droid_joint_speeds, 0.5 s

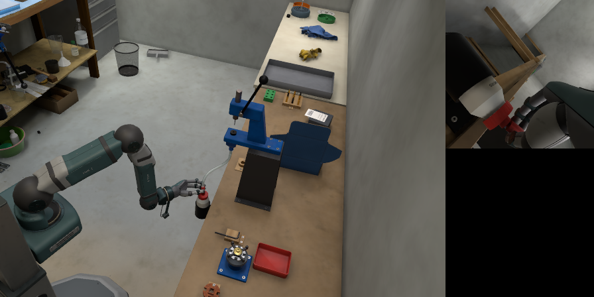R joints 23 65 113 -86 -99, 605 -274 21, 50 -86 7, 86 49 -13, 10, tips 15 35 124, 21 59 125, 4 60 125. Torso joints 616. Base. Camera -254 -847 1169, 65 38 -66, 56 -82 9

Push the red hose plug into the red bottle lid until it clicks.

[0.02, -0.01, 0.01, -0.03, 0.24, 1.00, 0.000, 0.000, 0.000, 0.000, 0.000, 0.000, 0.000, 0.000, 0.000, 0.000, 0.000, 0.000, 0.000]
